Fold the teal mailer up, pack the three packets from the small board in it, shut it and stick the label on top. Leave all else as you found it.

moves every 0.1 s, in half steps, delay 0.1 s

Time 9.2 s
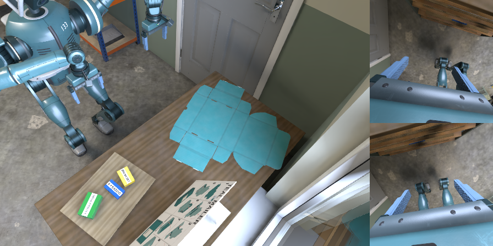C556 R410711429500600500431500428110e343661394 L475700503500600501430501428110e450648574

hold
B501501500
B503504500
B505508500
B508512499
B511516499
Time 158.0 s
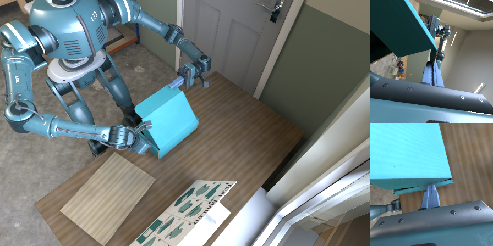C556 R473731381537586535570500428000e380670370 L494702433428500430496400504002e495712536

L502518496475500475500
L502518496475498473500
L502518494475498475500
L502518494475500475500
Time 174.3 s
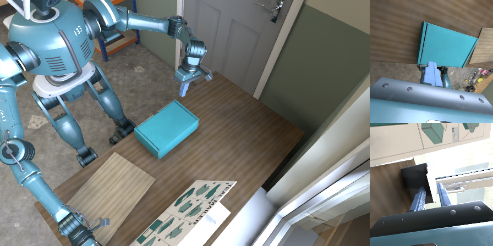C556 R455730263571509430506400493025e368697352 L507705428482597482431474433000e501680506

hold
hold
R500500500500500500490
hold
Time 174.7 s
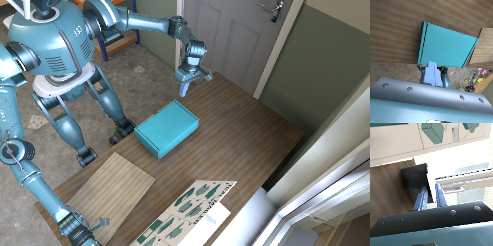C556 R455730263571509430506400493011e368697352 L507705428482597482431474433000e501680506

hold
hold
R500500500500500500490
hold
hold
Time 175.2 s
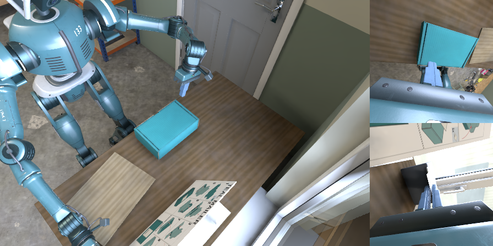C556 R455730263571509430506400493001e368697352 L507705428482597482431474433000e501680506

hold
R498506502
R490506510
R481504519
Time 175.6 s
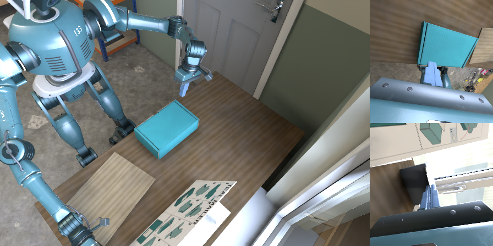C556 R455730263571508430505400494000e366698352 L507706428482597482431474433000e501680506

R475500525
R475496523
R477490523
R475486525
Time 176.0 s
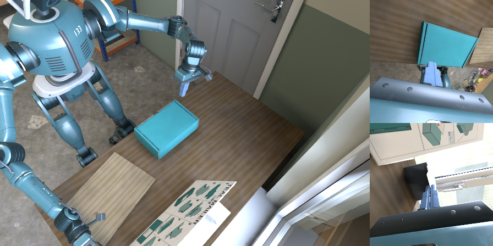C556 R449729268571509430506400493000e353703352 L507705428481597482431474433000e501680506

R469482529
R460480536502500502500
R460480540504500504500
R460478540504500504500
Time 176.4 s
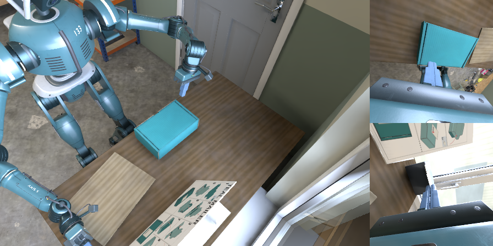C556 R442725275571511430507401492000e338698349 L507705428482597482431474433000e501680506

R458478542504498502500
R456478548504498502500
R451478560504500502500
R449474570504500504500
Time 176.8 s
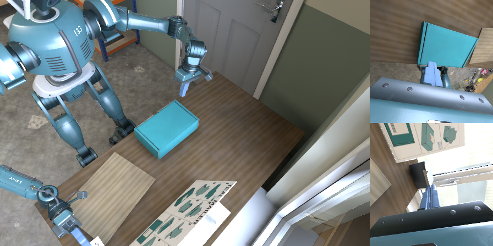C556 R432720286571515431510401489000e324691348 L507705428482597482431474433000e501680506

R449472578504500504500
R454474584504500502500e444460510
R472478593504500502500
R494480598504498502500
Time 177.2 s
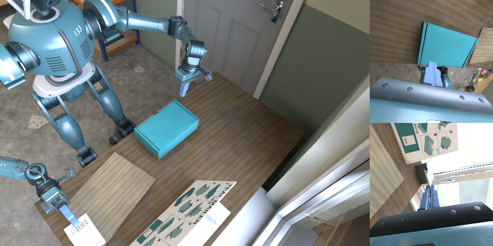C556 R422715304570519431513402485000e311683350 L507705428482597482431474433000e501680506

R516486603
R532490603502498500500
R546492602
R552494598500498500500
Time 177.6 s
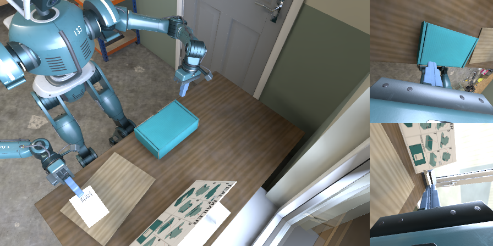C556 R426712326571522433514402483000e316687349 L507705428482597482431474433000e501680506

R554496598e578544491
R552496598500498500500
R554496598502498502500
R554498600502498502500
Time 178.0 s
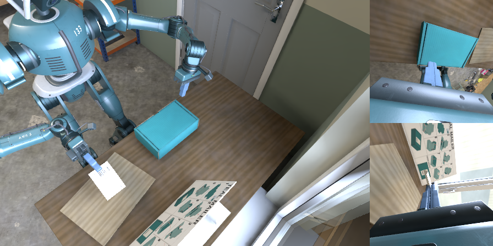C556 R437711348572522434515403483000e335698349 L507705428482597482431474433000e501680506

R552496600500496500500e603544520
R552496598e603538528
R554498596500498500500e606538540
R556500594502498502500e604534548
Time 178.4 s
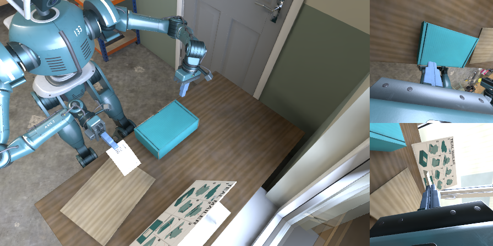C556 R449711370573523435516403483000e358707355 L507705428482597482431474433000e501680506

R556502588e596526554
R557504582e586520558
R557508576e578516559
R559510572498498498500e572512559 L502502496
